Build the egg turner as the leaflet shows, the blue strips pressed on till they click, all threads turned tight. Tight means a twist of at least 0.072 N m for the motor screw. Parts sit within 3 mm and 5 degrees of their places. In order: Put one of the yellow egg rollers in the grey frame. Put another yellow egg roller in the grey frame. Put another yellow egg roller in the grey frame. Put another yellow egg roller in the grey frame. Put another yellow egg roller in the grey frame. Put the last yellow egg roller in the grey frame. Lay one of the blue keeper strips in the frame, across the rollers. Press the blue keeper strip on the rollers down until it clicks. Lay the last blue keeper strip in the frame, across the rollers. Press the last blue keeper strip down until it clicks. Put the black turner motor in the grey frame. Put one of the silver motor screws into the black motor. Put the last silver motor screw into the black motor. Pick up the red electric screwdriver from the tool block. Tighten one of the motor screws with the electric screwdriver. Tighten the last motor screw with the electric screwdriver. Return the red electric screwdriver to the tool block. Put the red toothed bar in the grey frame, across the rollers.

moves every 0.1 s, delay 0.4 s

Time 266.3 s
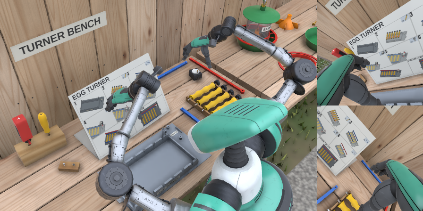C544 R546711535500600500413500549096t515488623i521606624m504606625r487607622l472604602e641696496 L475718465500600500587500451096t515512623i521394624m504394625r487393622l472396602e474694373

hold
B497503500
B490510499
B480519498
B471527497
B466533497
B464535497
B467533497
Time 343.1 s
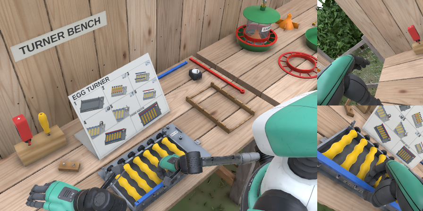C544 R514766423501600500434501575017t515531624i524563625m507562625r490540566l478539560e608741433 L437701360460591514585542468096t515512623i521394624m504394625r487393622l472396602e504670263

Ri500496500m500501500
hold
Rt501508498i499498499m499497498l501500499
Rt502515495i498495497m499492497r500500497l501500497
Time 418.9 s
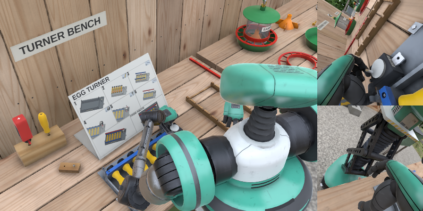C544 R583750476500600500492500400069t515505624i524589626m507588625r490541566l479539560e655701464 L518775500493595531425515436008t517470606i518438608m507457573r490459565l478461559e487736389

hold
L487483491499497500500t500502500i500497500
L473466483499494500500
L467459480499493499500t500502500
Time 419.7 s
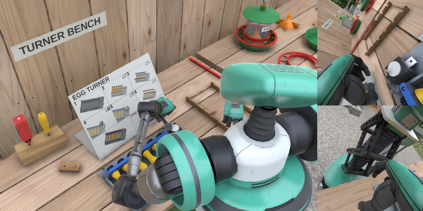C544 R584750476500600500492500400069t515505624i524589626m507588625r490541566l479539560e655701464 L512759497491595530428515432009t517470606i518435608m507457574r490459566l479461560e481733387

L463465477498492499500
L461468476497491499500e484490488
L460472476497490500500
L458477476497490500500
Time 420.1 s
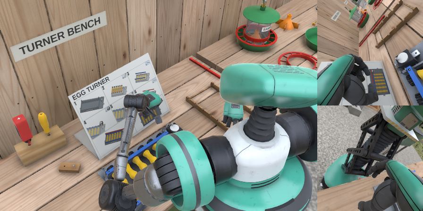C544 R583750476500600500492500400069t515505624i524589626m507588625r490541566l479539560e655701464 L495740487489596527438514423010t517471606i518435608m507457574r490459566l479461560e470728380

L456481475497490499500
L455489473498490499500
L454499473498490500500
L455509474497490500500
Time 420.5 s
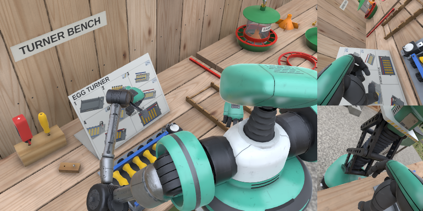C544 R583750476500600500492500400069t515505624i524589626m507588625r490541566l479539560e655701464 L480729478486596522447512416010t517471606i518435608m507457574r490459566l479461560e465725376

L456517475497490500500e503501475
L460525477497491500500
L463532479498491500500
L465536480498492500500
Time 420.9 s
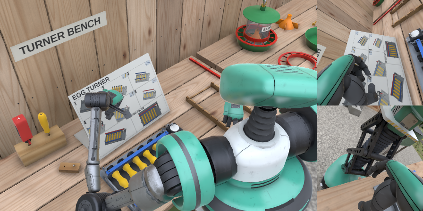C544 R583750476500600500492500400069t515505624i524589626m507588625r490541566l479539560e655701464 L461724467485597517461510409010t517471606i518435608m507457574r490459566l479461560e460721365

L465537480498492500500
L465538481498492500500
L466538481498492500500
L467538481498493500500
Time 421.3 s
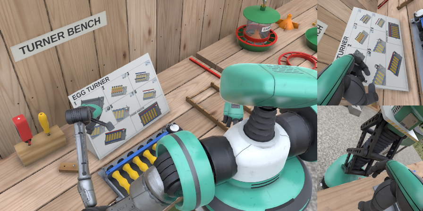C544 R583750476500600500492500400069t515505624i524589626m507588625r490541566l479539560e655701464 L443734456484598512474507404010t517471606i518435608m507457574r490459566l479461560e463722355

L470538483499493501500
L478539488499495501500
L487538493499497500500
L495524497
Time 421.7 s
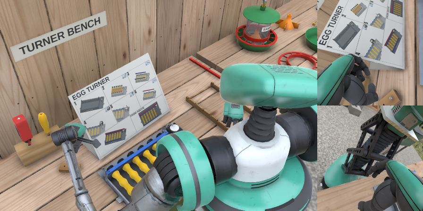C544 R583750476500600500492500400069t515505624i524589626m507588625r490541566l479539560e655701464 L426753446484598506487504401010t517471606i518435608m507457574r490459566l479461560e467725348

hold
L500500500500500501500
L500499500
L501500500
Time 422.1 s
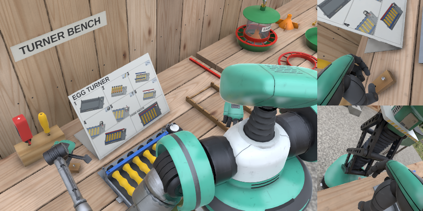C544 R583750476500600500492500400069t515505624i524589626m507588625r490541566l479539560e655701464 L418768441483599504493503400010t517471606i518435608m507457574r490459566l479461560e469727348

L507506503
L512513506
L509514504
L503512501
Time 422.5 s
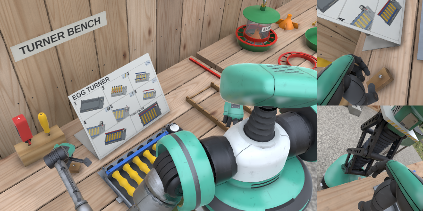C544 R583750476500600500492500400069t515505624i524589626m507588625r490541566l479539560e655701464 L418770441483598504494503400010t517471606i518435608m507457574r490459566l479461560e470727348

L501511500
L500510500
L500506500
hold
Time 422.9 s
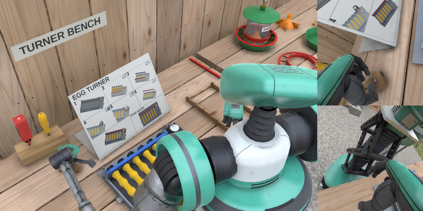C544 R583750476500600500492500400069t515505624i524589626m507588625r490541566l479539560e655701464 L421775443483598504494503400010t517471606i518435608m507457574r490459566l479461560e472729348

hold
hold
L500501499i499500501
L500499499
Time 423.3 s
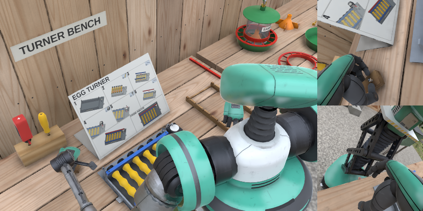C544 R584750476500600500492500400069t515505624i524589626m507588625r490541566l479539560e655701464 L421778443482598504494503400010t517471606i518435607m507457574r490459566l479461560e472729348

Lt500501501
hold
hold
Lt500499500i500501500
Lt500495500i501505500
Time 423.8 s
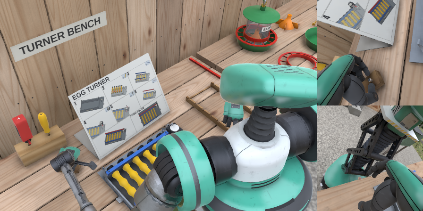C544 R583750476500600500492500400069t515505624i524589626m507588625r490541566l479539560e655701464 L421778443483598504494503400010t517471606i517435608m507457574r490459566l479461560e472729348

hold
Li501505500
Lt500498500i500505500
Li500505500
Lt500498500i500505500
Lt500502500i501505500
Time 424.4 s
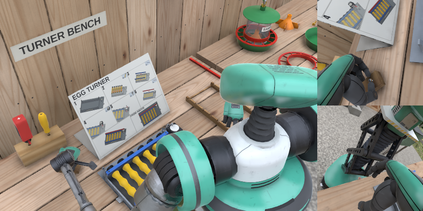C544 R583750476500600500492500400069t515505624i524589626m507588625r490541566l479539560e655701464 L421777443483598504494503400005t517467607i518439608m507457574r490459566l479461560e472729348

Lt500501499i500501499
Lm499500499r500500499
Lt500498499i500500499l500500499
Li500501500
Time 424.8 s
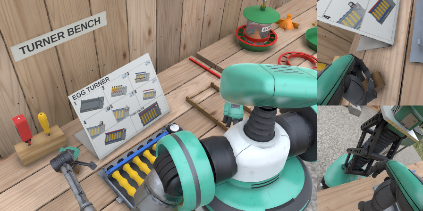C544 R583750476500600500492500400069t515505624i524589626m507588625r490541566l479539560e655701464 L421777443483598504494503400001t517466607i519444608m507457574r490459566l479461560e472729348

Lm500500499r500500499
hold
hold
L500496500
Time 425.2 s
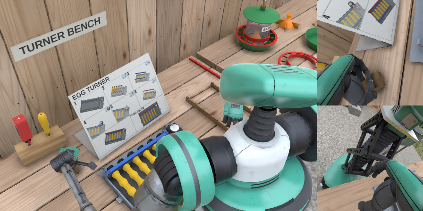C544 R583750476500600500492500400069t515505624i524589626m507588625r490541566l479539560e655701464 L421778443483598504494503400001t517466606i519445607m506457574r490459565l479461559e472729348

L500491500
L500488500
L502485500
L508478503500501500500
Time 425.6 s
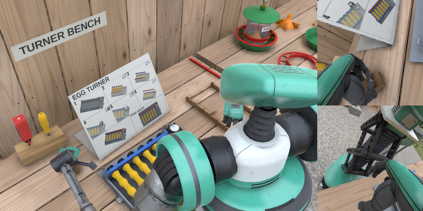C544 R583750476500600500492500400069t515505624i524589626m507588625r490541566l479539560e655701464 L421777443483598504494503400000t517466606i519445608m506456573r490459565l479461559e472729348

L517471506500503500500e498498499
L530470510500506500500
L540473514500508500500
L544475515500509500500
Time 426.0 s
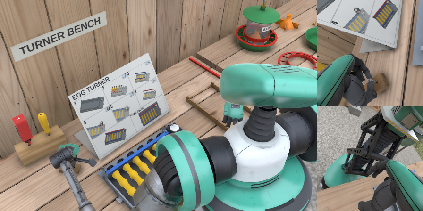C544 R583750476500600500492500400069t515505624i524589626m507588625r490541566l479539560e655701464 L422772443483598504493503400000t517466606i519445608m506456573r490459565l479461559e471728347

L545474516500510500500
L545475516499510499500
L546476516499509499500
L547479516500509499500e498503516
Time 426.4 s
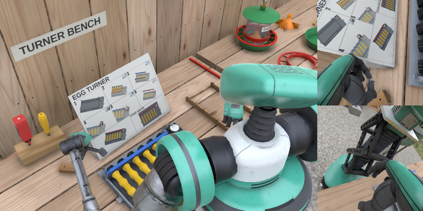C544 R583750476500600500492500400069t515505624i524589626m507588625r490541566l479539560e655701464 L438758449482598506482503402000t517466606i519445608m506456573r490459565l479461559e471727347

L548482517500510500500e500505519
L549487517500511500500
L549491517500511499500
L549498518500510499500
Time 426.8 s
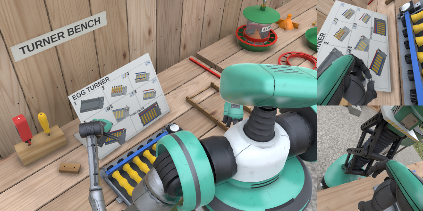C544 R583750476500600500492500400069t515505624i524589626m507588625r490541566l479539560e655701464 L455748455483598507470502405000t517466606i519445608m506456573r490459565l479461559e469727350

L550503518500510499500
L550508518501510499500e513511523
L549513517501510499500e517512521
L547518517500510500500
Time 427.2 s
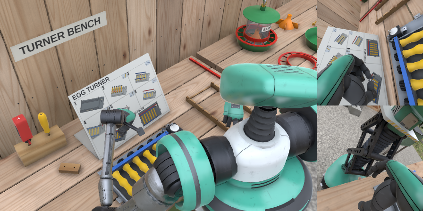C544 R583750476500600500492500400069t515505624i524589626m507588625r490541566l479539560e655701464 L477743463485598510455502411000t517466606i519445608m506456573r490459565l479461559e468729359

L546520517500510500500
L545522516501509499500
L545523516501509499500
L545524516500510500500
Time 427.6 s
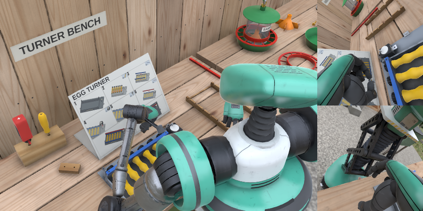C544 R583750476500600500492500400069t515505624i524589626m507588625r490541566l479539560e655701464 L499748470487598512442502418000t517466606i519445608m506456573r490459565l479461559e473733370

L542525515500509500500
L530531511501506499500
L518534506501504499500
L508523502
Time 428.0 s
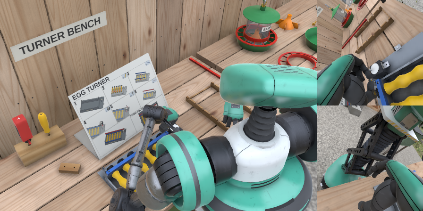C544 R583750476500600500492500400069t515505624i524589626m507588625r490541566l479539560e655701464 L519758478489598514431502428000t517466606i519445608m506456573r490459565l479461559e481736378

hold
hold
hold
L501502501e505502500
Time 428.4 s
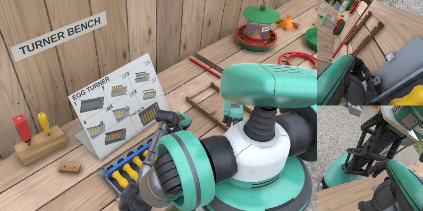C544 R584750476500600500492500400069t515505624i524589626m507588625r490541566l479539560e655701464 L531770482490598515425502434000t517466606i519445608m506456573r490459565l479461559e488738383

L502503502
L502502502
hold
hold
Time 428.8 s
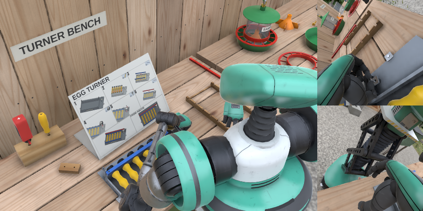C544 R583750476500600500492500400069t515505624i524589626m507588625r490541566l479539560e655701464 L531771482490598515425503434000t517466606i519445608m506456573r490459565l479461559e488739383

hold
L500501500
L500502501
L500502501
L500501502
L500501501
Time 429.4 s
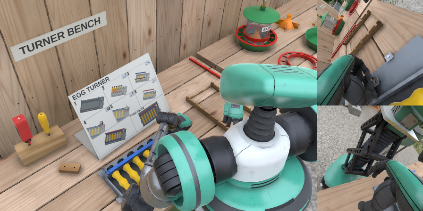C544 R583750476500600500492500400069t515505624i524589626m507588625r490541566l479539560e655701464 L531772483490598515425503434000t517466606i519445608m506456573r490459565l479461559e490739383

L500501501
hold
hold
hold
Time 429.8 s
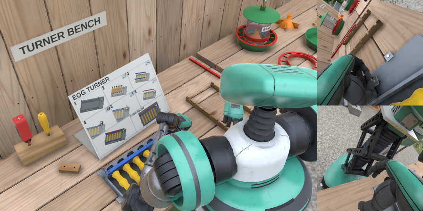C544 R583750476500600500492500400069t515505624i524589626m507588625r490541566l479539560e655701464 L531773483490598515425503434000t517466606i519445608m506456573r490459565l479461559e490739384

L499500499503500498500
L499500499507500495500
L499501498510500493500
L498500498511500493500
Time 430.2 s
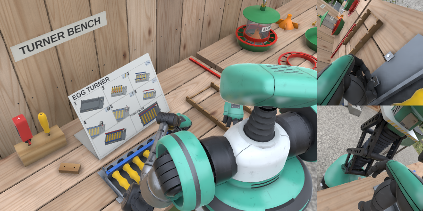C544 R583750476500600500492500400069t515505624i524589626m507588625r490541566l479539560e655701464 L531773484490598515425503434000t517466606i519445608m506456573r490459565l479461559e490739384

L498501498507500496500
L500501500
hold
L500502500
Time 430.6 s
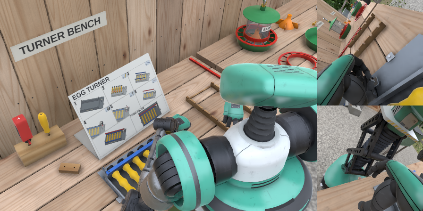C544 R583750476500600500492500400069t515505624i524589626m507588625r490541566l479539560e655701464 L531773483498597526426516435000t517466606i519445608m506456573r490459565l479461559e489740379

L500502500
L500502499
L500502500
hold
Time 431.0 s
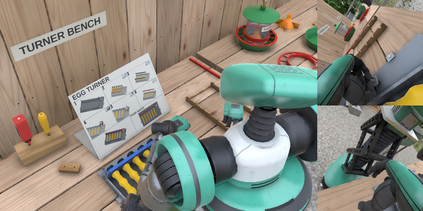C544 R583750476500600500492500400069t515505624i524589626m507588625r490541566l479539560e655701464 L531774484500595530426520435000t517466606i519445608m506456573r490459565l479461559e489740375

L500501500
hold
hold
hold
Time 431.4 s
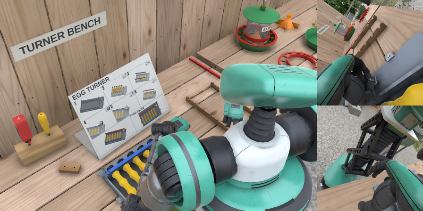C544 R583750476500600500492500400069t515505624i524589626m507588625r490541566l479539560e655701464 L531775483500595530426520435000t517466606i519445608m506456573r490459565l479461559e489740375

hold
Li500501500
Lt500501500i500499500
Lt500502500i500498500
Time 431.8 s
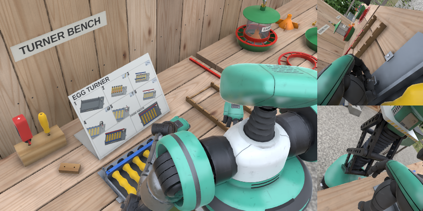C544 R583750476500600500492500400069t515505624i524589626m507588625r490541566l479539560e655701464 L531775483500595530426520435000t517466606i519445608m506456573r490459565l479461559e489740375

Lt500503500i500497500
Lt500504500i499496500
Lt500504501
Lt500504501
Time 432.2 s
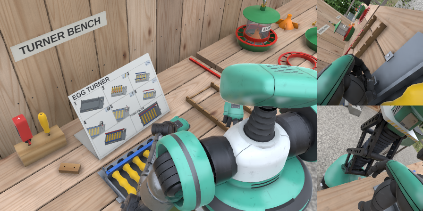C544 R583750476500600500492500400069t515505624i524589626m507588625r490541566l479539560e655701464 L531775483500595530426520435001t517466606i519444608m506456573r490459565l479461559e489740375

Lt500503500i500499500
Lt500503500
L500490500
L500472500
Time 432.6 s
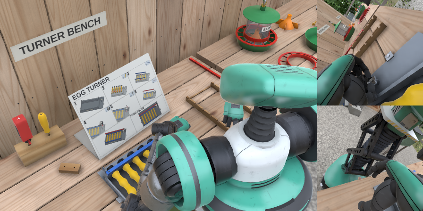C544 R584750476500600500492500400069t515505624i524589626m507588625r490541566l479539560e655701464 L531775483500595530426520435007t517470606i518440608m506456573r490459565l479461559e489740375

L500468500t501499500i500498500
L500483499t501496500m500500501r500500501l500500501
hold
hold
Lt500499500m500500501
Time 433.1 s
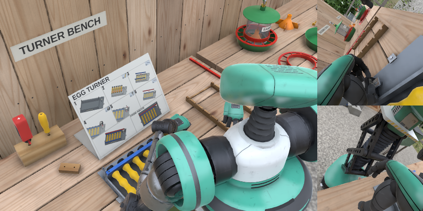C544 R583750476500600500492500400069t515505624i524589626m507588625r490541566l479539560e655701464 L531769483500595530426520435010t517473606i518440608m506456573r490459565l479461559e488740376

L499502499499499497500
L497507497497496493500
L495511495496494491500
L495512494496494490500
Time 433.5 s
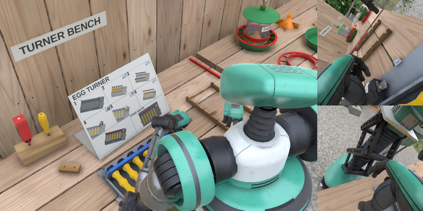C544 R583750476500600500492500400069t515505624i524589626m507588625r490541566l479539560e655701464 L531765483500595530426520435007t518469606i518438608m506457574r490460566l478461559e487739377

L496511496496495492500
L498510499497496494500
L499509501498498497500
L500507503
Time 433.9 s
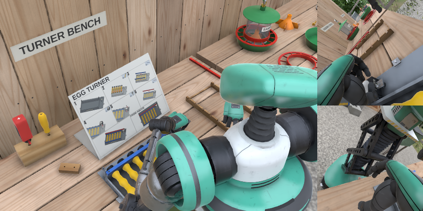C544 R583750476500600500492500400069t515505624i524589626m507588625r490541566l479539560e655701464 L530768482506596526432523431007t518469606i518438608m506457574r490460566l478461559e488740374

L500504503
hold
hold
hold
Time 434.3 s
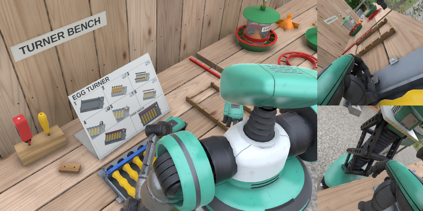C544 R583750476500600500492500400069t515505624i524589626m507588625r490541566l479539560e655701464 L529772481514596522438526426007t518469606i518438608m506457574r490460566l478461559e489741372

L500501501
L500502503
L501503504
L501503503
hold
